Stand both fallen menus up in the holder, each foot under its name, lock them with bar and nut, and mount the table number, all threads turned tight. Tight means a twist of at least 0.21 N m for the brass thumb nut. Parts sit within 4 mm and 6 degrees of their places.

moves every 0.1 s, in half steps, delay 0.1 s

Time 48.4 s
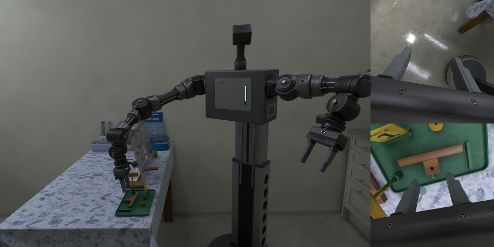C513 R416656545512599499491500400046e436556591 L601584439452586484469500595070e689520477

hold
hold
R503516497
R506532497
R510546499
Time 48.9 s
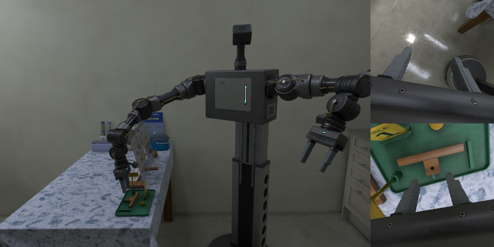C513 R416659546511599499491500400046e436556591 L601584439452586484469500595070e689520477

R510548499
R507546499
R504540499
R503532500
R504526499
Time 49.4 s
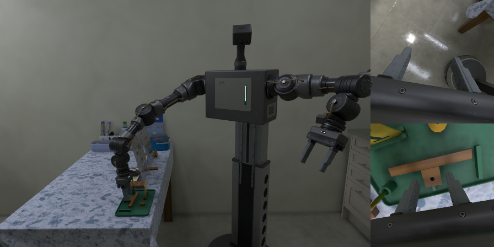C513 R418669545511599499491500400046e441564586 L601584439452586484469500595070e689520477

R501516501
hold
hold
R500498500500498500460
R500498500500498500460
R500500500500500500460
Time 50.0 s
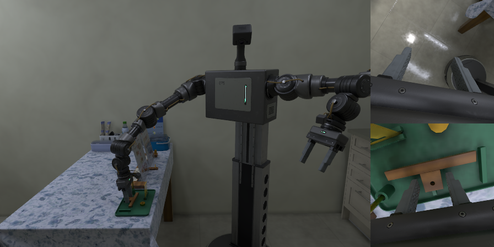C513 R418672545511599499491500400046e443567585 L601584439452586484469500595070e689520477

R500500500501500501465
hold
R500500500500500500500
hold
hold
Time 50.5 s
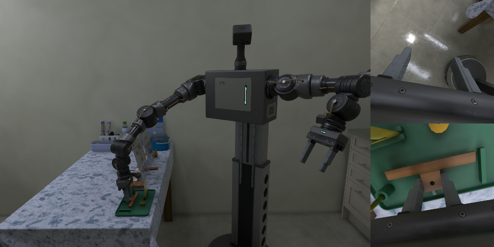C513 R418672545510599499492500400031e443566584 L601584439452586484469500595070e689520477

R500478500
R501454499500502500500
R502432496497512500500
R504424493496524498500
R506418489494534497500
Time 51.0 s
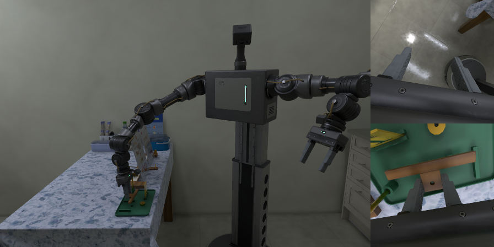C513 R418665545510599498489499401031e438561589 L601584439452586485469500595070e689520477

R507418487493538496500e468456547
R509422489493540496500
R510426493493540496500
R511434500493542496500
R512444513496540496500
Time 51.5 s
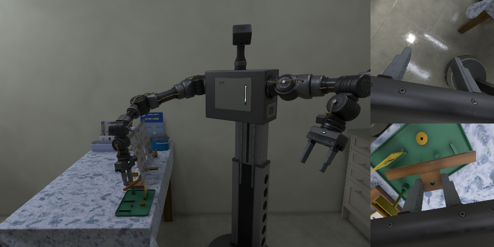C513 R420645542510599489458494409031e431552602 L601584439452586485469500595070e689520477

R515454527496540496500
R518462539499540496500
R523474550500542497500
R526482559502540496500
R527490571503542497500
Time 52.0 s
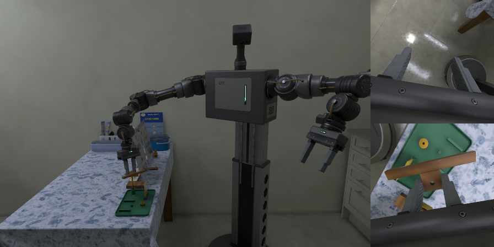C513 R424634549508598483430494429031e428549618 L601584439452586484469500595070e689520477

R528494578503540497500
R531498581503540497500
R531500581503540494500
R529500580503542494500e507484571
R529498580504542496500e508480569
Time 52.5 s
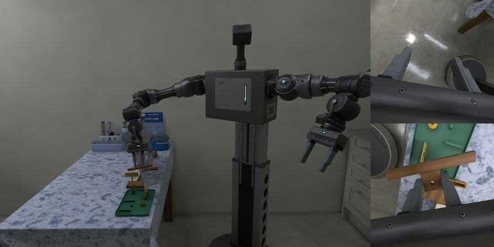C513 R431633568504598483410497457031e428548637 L601584439452586484469500595070e689520477

R529498580504540496500e513484571
R531498581504540496500
R529498583504540496500
R529498583503540497500
R529498583503542497500
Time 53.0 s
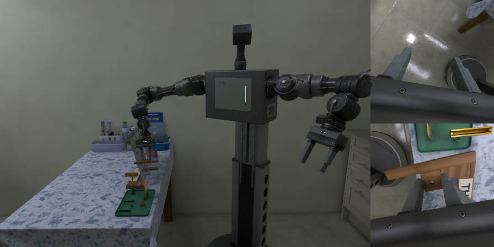C513 R438632585502599485401500488031e432544655 L601584439452586484469500595070e689520477

R531500581504542496500
R531500581504540496500
R531498581503540497500
R531498584503540497500
R529498583504540496500
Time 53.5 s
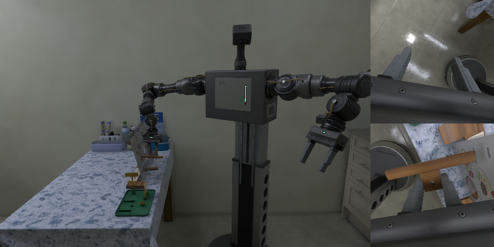C513 R446632607499599488403503526031e438538671 L601584439452586485469500595070e689520477

R529498583503540494500
R529500580502542496500
R524504577503540497500
R520508573503540497500
R513514568503540497500
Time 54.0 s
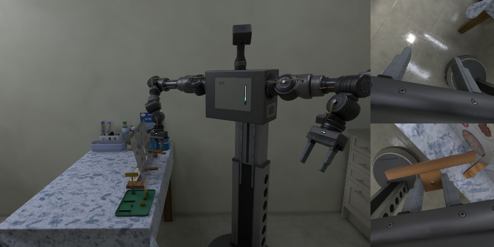C513 R453632627499600490418504558031e447528685 L601584439452586484469500595070e689520477

R506520564503542500500e525480529
R497528558503542500500
R490534551501540501500
R485542545501540501500
R478546541501540501500
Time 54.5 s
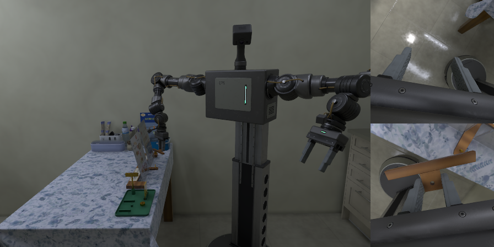C513 R454638642497600494443503582031e452523690 L601584439452586484469500595070e689520477

R470552535503540503500
R463558530501540504500
R461564526501542504500
R460564525501540504500
R459562523501538504500
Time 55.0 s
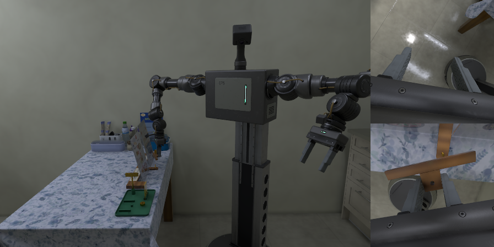C513 R447651651493600497475501597031e449528687 L601584439452586484469500595070e689520477

R464556523501536504500
R473540515500528503500
R483526511500518503500
R491512505501508501500
hold
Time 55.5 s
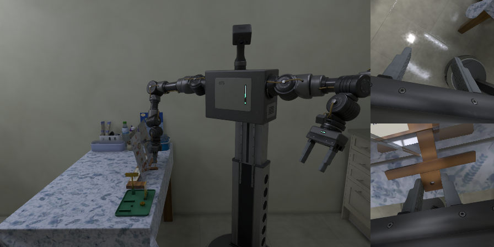C513 R439663655490599500501501600031e445536682 L601584439452586484469500595070e689520477

hold
hold
R503508497
R506516497
R506520497
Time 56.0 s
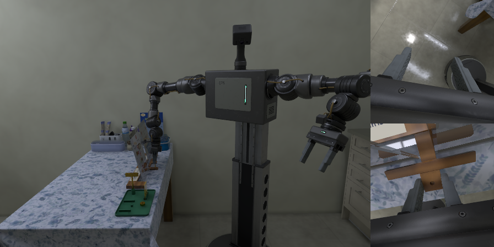C513 R439665655489599500502500600031e445537681 L601584439452586484469500595070e689520477

R501516499
hold
hold
hold
R500510500
R500520500
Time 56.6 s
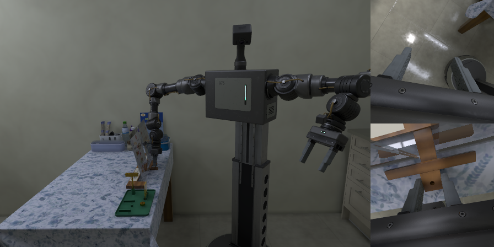C513 R439667655489599501502500600031e444540680 L601584439452586484469500595070e689520477

R500526500
R499522501
R500518500
R500510500499500501515
hold
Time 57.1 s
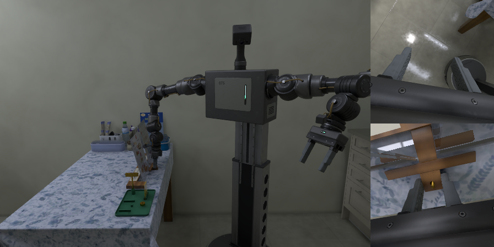C513 R439672655489599500502500600031e443544677 L601584439452586484469500595070e689520477

hold
hold
R500496500
R503476500
R507452496500500500492
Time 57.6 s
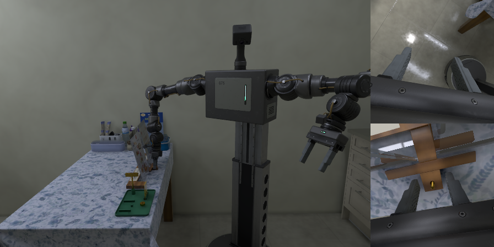C513 R439672655489599500502500600046e443544677 L601584439452586484469500595070e689520477

R517438478501494499500
R528440454501484499500
R538452422500474497500
R544468402499468496500
R545480388500464494500
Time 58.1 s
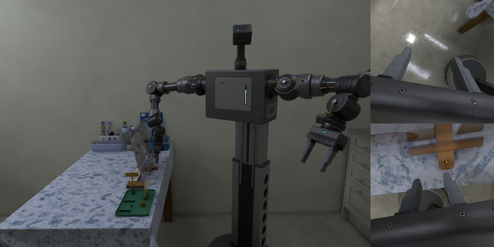C513 R445659644490599499490500600038e445537681 L601584439452586484469500595070e689520477

R542486388502464493500
R539492385502462493500e463550424
R536498382500462492500e462552409
R529504380502460493500e461552393
R525512382502462493500
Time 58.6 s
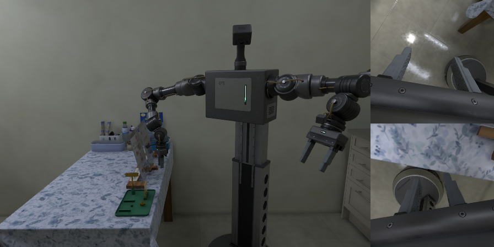C513 R455657617496600497460501591038e437547666 L601584439452586484469500595070e689520477

R521516380502460493500
R521518383503462492500
R521516383503462492500
R522518382503462492500
R521518383500462492500e503526376
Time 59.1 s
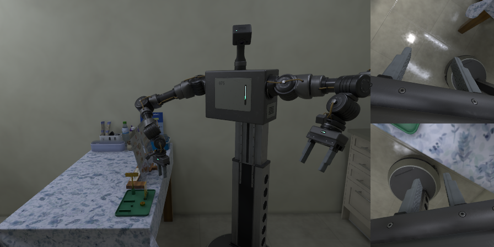C513 R460661587504600499432503573038e431559637 L601584439452586484469500595070e689520477

R519518382500460492500
R514516384502460493500
R507512386503460494500
R488508392504460496500
R465502403504460499500
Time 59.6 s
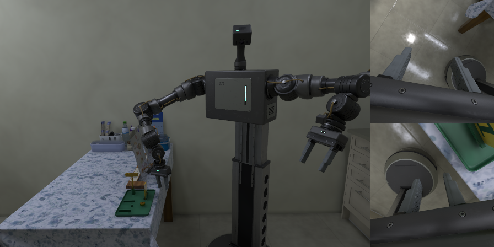C513 R463665559510599503412507547038e434564607 L601584439452586484469500595070e689520477

R435496415506460503500
R414490428507460507500e526470409
R402486439507464507500e526466417
R406484449505468509500
R426488463504476507500
